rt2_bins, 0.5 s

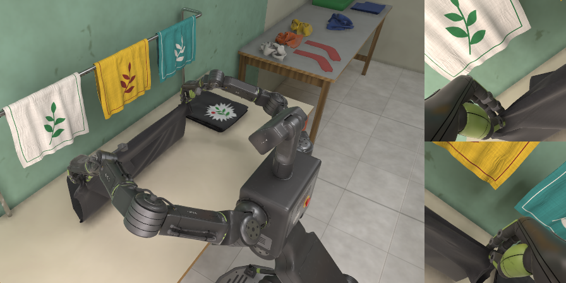R 647 -299 1053, 25 0 -97, 97 2 25, 0, tips 16 49 121, 25 59 127, 3 56 126, -12 48 122, -28 50 109. L 637 313 1056, 25 0 -97, -97 0 -25, 1, tips 16 -36 125, 22 -52 126, 3 -52 125, -13 -48 122, -27 -49 109. Base. Camera -216 823 1968, 41 -65 -63, -83 -56 3

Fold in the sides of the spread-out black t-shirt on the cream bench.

0 122 128 131 128 127 128 255 128 128 128 128 128 128 128 128 128 128 128 128 128 128 128 122 128 131 128 126 128 255 128 128 128 128 128 128 128 128 128 128 128 128 128 128 128 77 127 128
